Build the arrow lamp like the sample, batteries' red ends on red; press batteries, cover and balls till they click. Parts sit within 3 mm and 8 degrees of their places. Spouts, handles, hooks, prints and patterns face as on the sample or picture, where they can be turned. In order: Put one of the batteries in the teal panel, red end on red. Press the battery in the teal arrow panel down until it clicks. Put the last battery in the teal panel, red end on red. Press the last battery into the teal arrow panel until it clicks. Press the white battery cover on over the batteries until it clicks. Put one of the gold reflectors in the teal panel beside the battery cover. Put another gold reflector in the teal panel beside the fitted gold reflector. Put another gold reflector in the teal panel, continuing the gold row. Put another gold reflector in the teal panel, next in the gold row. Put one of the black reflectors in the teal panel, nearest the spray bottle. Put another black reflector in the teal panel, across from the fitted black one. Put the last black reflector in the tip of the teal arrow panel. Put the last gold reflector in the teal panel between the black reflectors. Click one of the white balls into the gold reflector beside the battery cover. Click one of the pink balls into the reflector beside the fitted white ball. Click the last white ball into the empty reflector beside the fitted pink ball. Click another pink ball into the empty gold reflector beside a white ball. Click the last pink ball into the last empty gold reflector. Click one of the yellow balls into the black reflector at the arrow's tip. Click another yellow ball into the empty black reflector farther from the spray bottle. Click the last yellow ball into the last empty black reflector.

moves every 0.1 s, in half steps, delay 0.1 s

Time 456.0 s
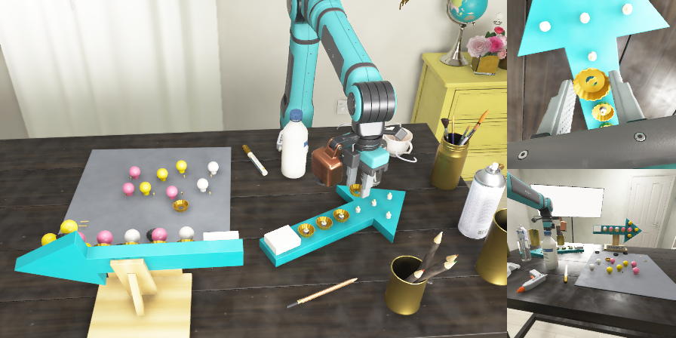C537 R560689475500600500553500415038

hold
hold
hold
hold
hold
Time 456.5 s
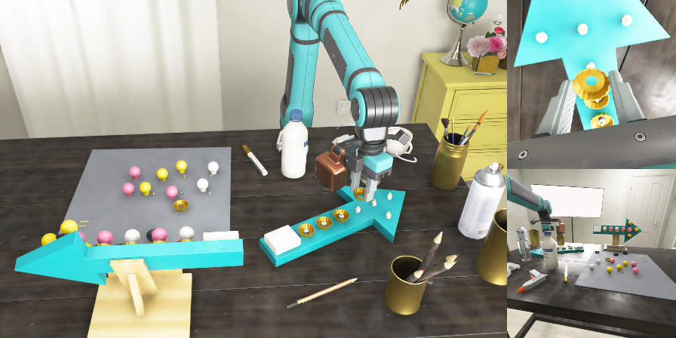C537 R561690475500600500553500415038

R499498502
R497498503
hold
hold
R497498503
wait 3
R499508502
R499520502
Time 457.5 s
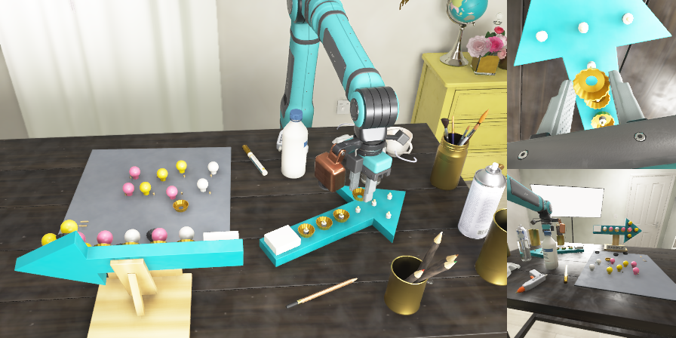C537 R561691475500600500553500415038

R499532502
R499536502
R499534502
R499530504
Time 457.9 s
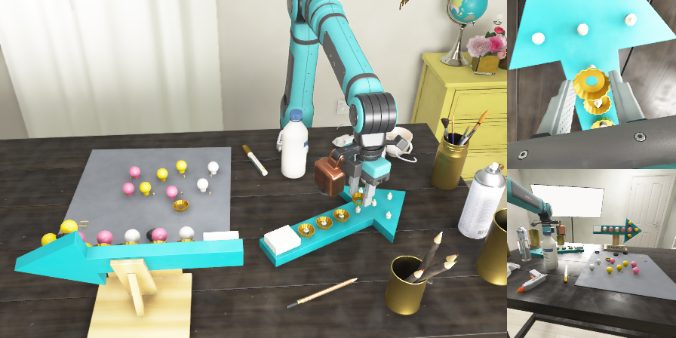C537 R561696475500600500553500415038

R500524502
R500516502
R499514502
R499512502
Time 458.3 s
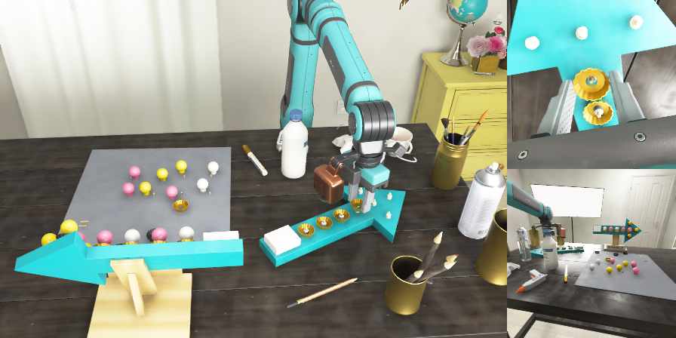C537 R561700475500600500553500415038

R499510502
R499508502
hold
R499502502
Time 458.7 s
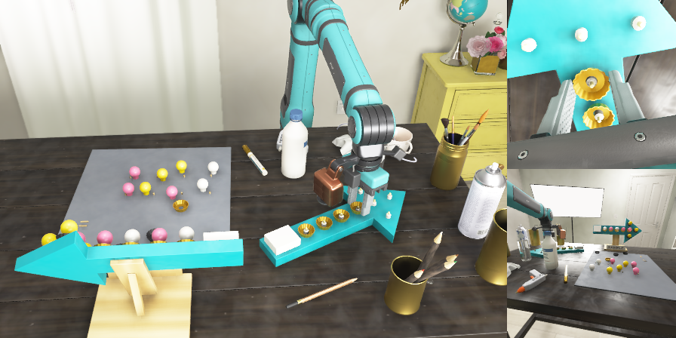C537 R561702475500600500553500415038

hold
hold
hold
R499496502500500500510
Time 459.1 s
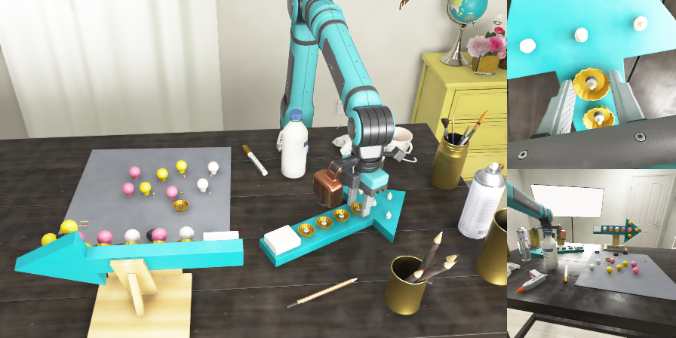C537 R561702475500600500553500415038

R500496502500500500508
hold
hold
R499498502
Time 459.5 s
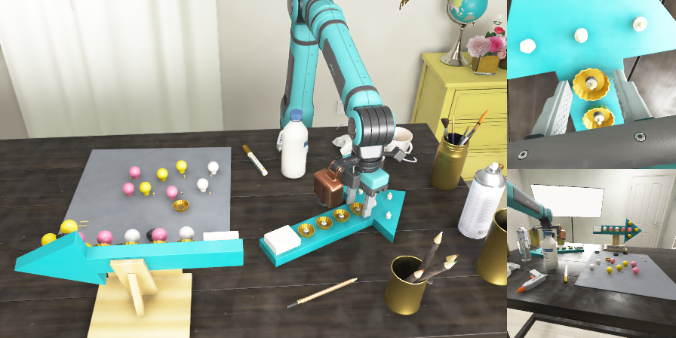C537 R561702475500600500553500415046

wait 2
R499486502
R497472503
R485450500
R468436498
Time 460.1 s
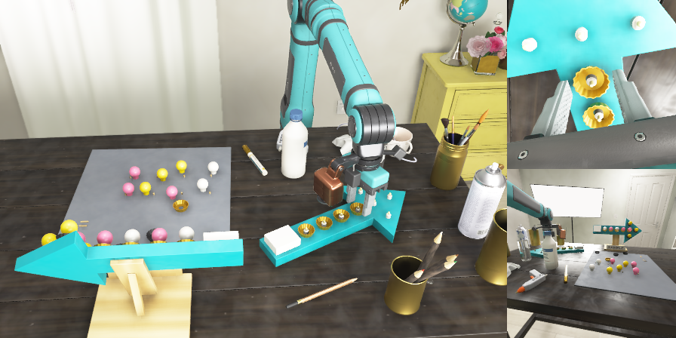C537 R560699475500600500553500415046

R432436493
R398446487500500500505
R370464484
R357476481
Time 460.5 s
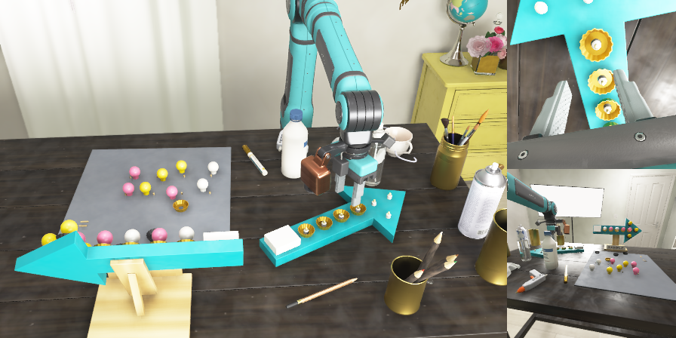C537 R548691473500600500553500415051

R352486480
R349492481
R348494479
R348496479
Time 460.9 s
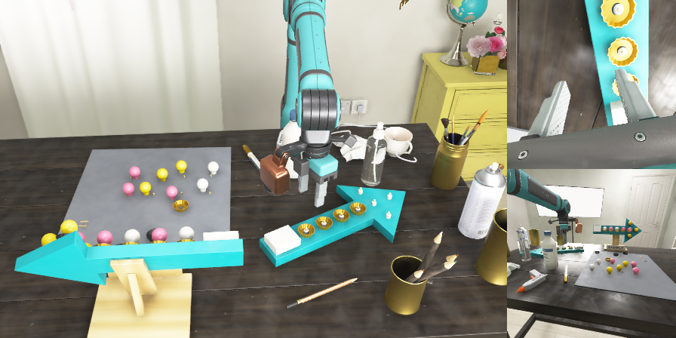C537 R525689470501600500553500415051

R348498479
R348498479
R348498479
R348500479
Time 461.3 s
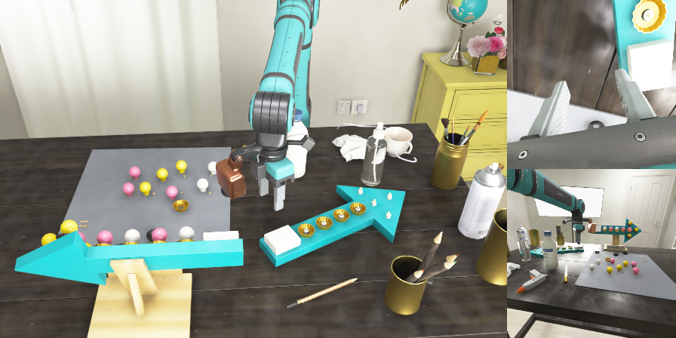C537 R502689467501600500553500415051

R348500479
R349502481
R350504481
R350504481
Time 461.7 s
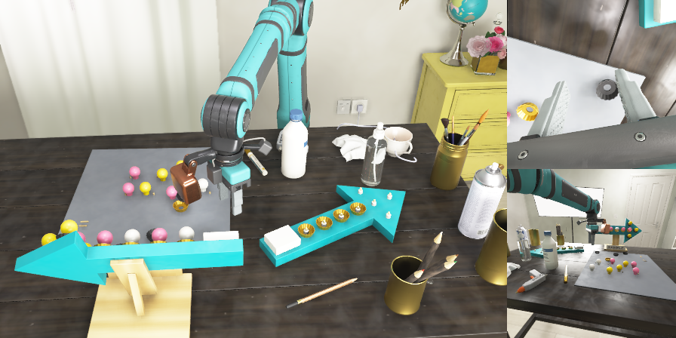C537 R478689463501600500553500415051

R350506479
R350508479
R352516480
R361528482
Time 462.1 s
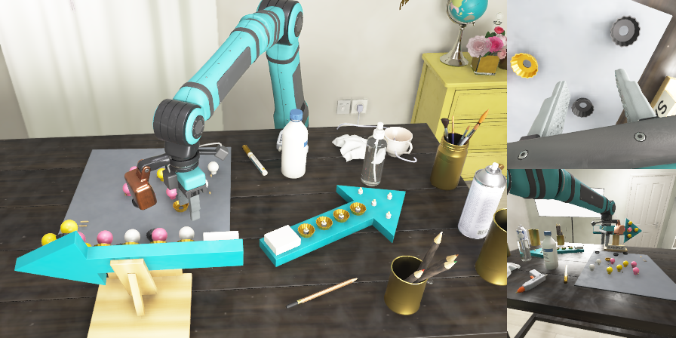C537 R455691460501600500553500415051

R389546485
R423562491
R459562494
R483552498
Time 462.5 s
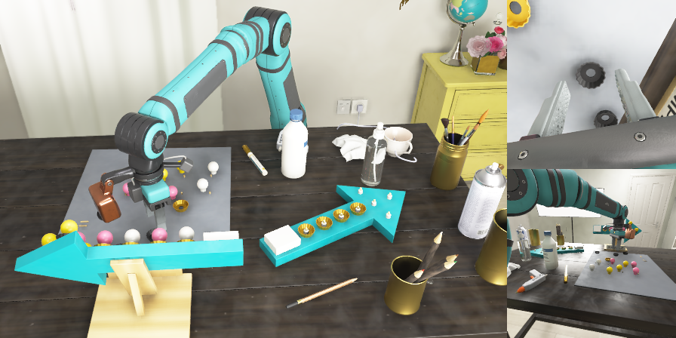C537 R440699458501600500553500415051

R496532501
hold
R500504502
hold
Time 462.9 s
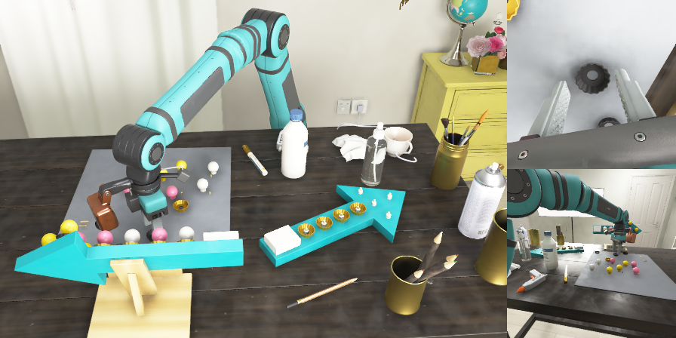C537 R440704458500600500553500415051

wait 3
R504498501
R506498500
hold
hold
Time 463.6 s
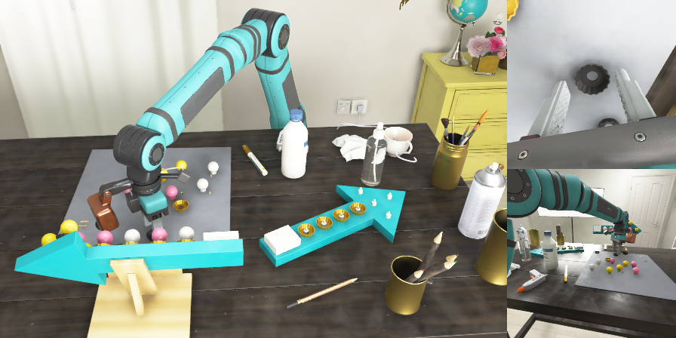C537 R440704458500600500553500415051

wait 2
R500502500
R500508500
R500512500
R502512501
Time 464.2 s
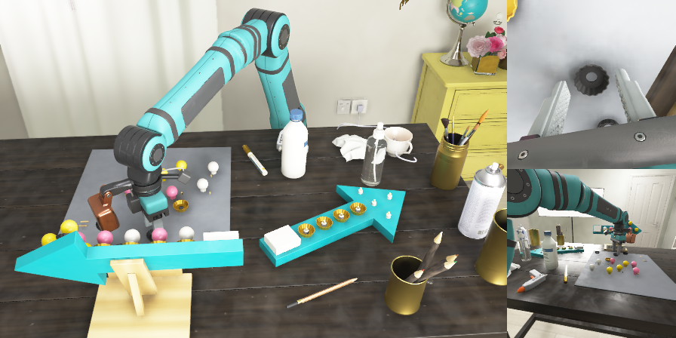C537 R440704457500600500553500415051

R502508501
R502504501
hold
hold
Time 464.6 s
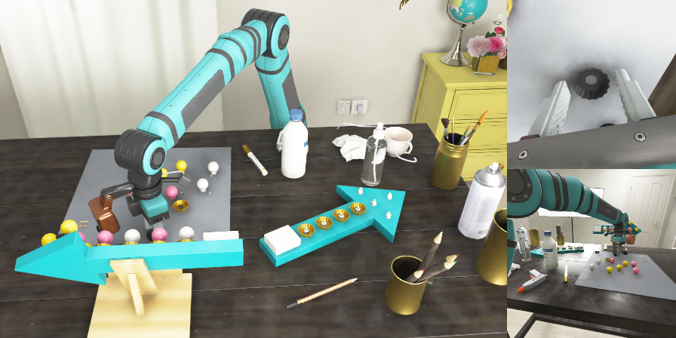C537 R440706457500600500553500415051

hold
R500498502500500500484
hold
hold
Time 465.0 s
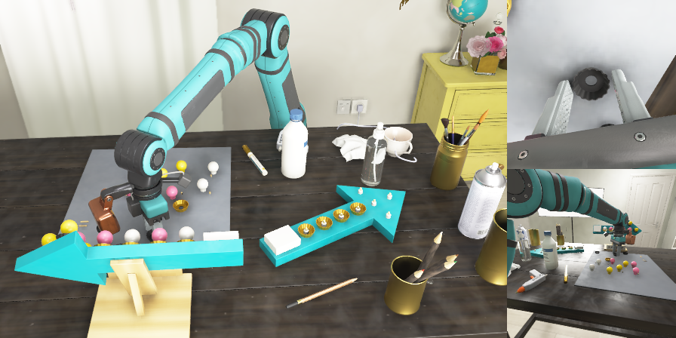C537 R440707457500600500553500415038

hold
R502498501
R502498501500500500496
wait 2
R502484501
R502468501
R505440503
R512418505
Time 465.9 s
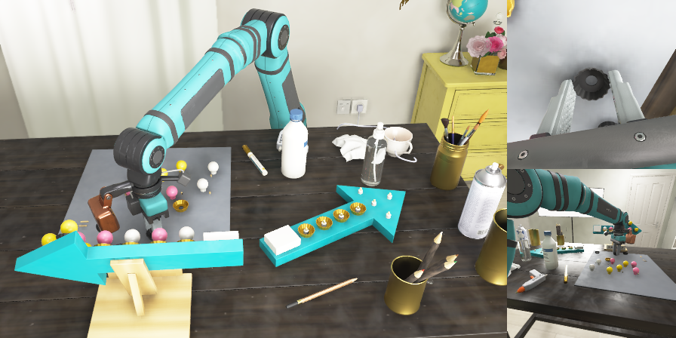C537 R440703457500600500553500415038

R545410513
R583416524
R619434536
R639452543
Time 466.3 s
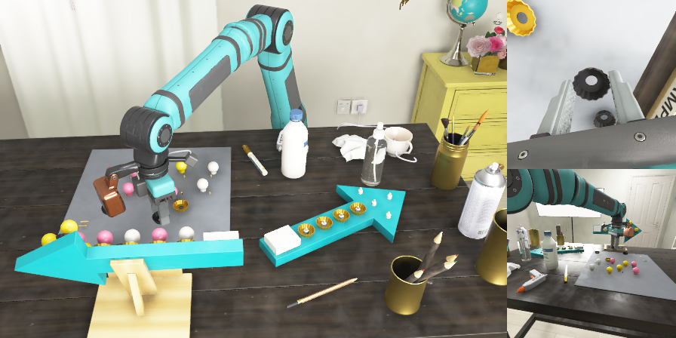C537 R449691460500600500553500415038

R650470544
R652480545
R654484545
R654484545
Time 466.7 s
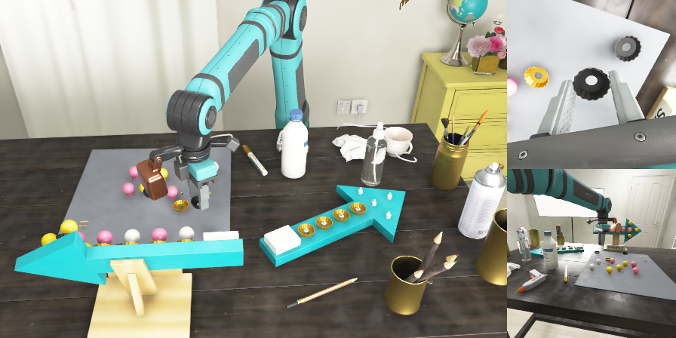C537 R472687467500600500553500415038

R654484545
R654486545
R653488547
R653490547
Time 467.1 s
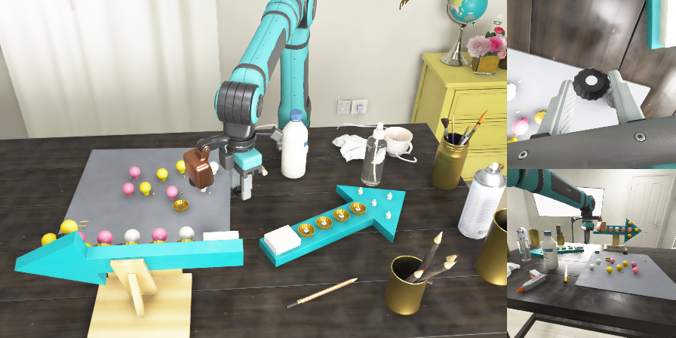C537 R496685473500600500553500415038

R653490547
R655490547
R655490547
R654492545
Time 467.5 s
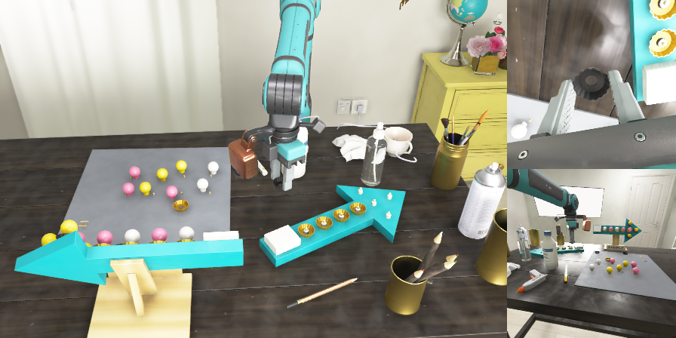C537 R520684480499600500553500415038

R652494545
R652496545
R653498547500502498500
R650504546
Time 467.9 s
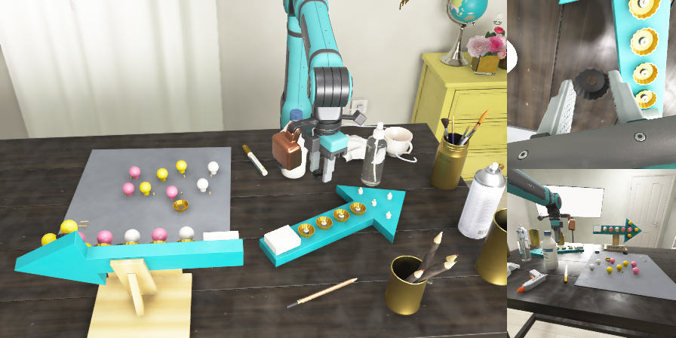C537 R543684487499600500553500415038

R635514542
R614526535
R581534525
R549534514
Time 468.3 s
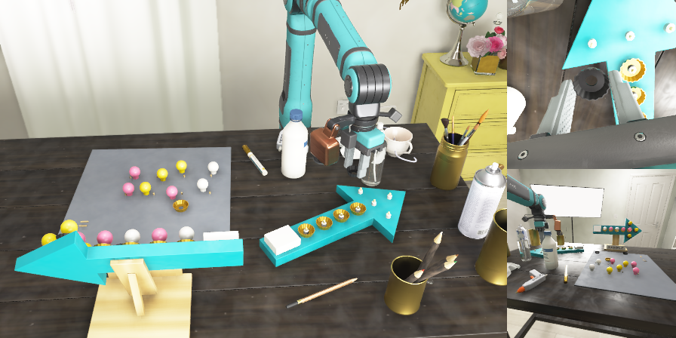C537 R562687492500600500552500415038

R525526508
hold
hold
hold
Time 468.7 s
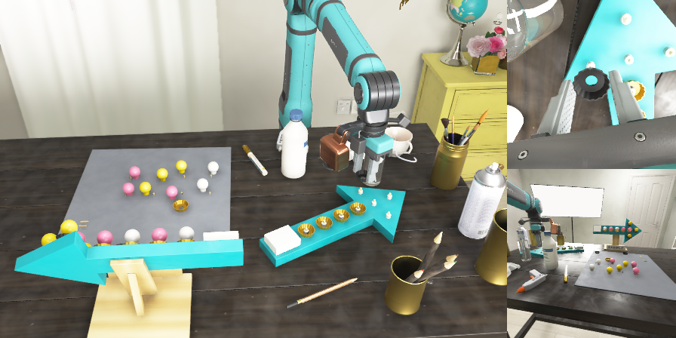C537 R566690493500600500552500415038

R499498502
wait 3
R497498503
hold
hold
R497496503
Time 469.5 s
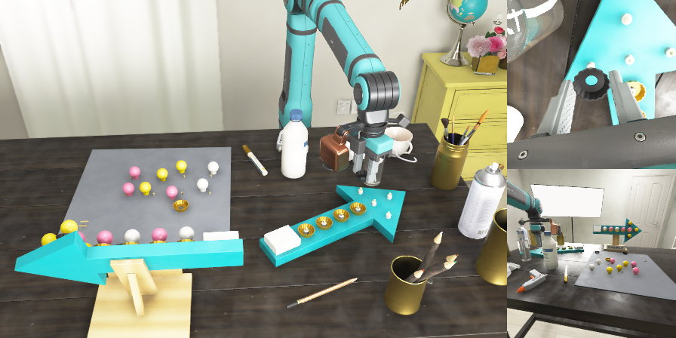C537 R565690493500600500552500415038

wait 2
R499508502
R499522504
R499534504
R499538502
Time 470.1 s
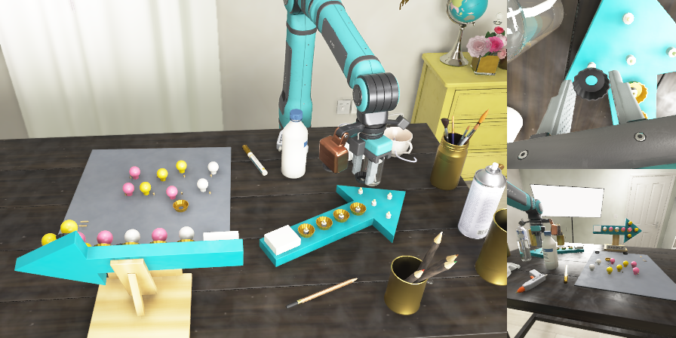C537 R565693493500600500552500415038

R499536502
R499530502
R499524502
R499516502
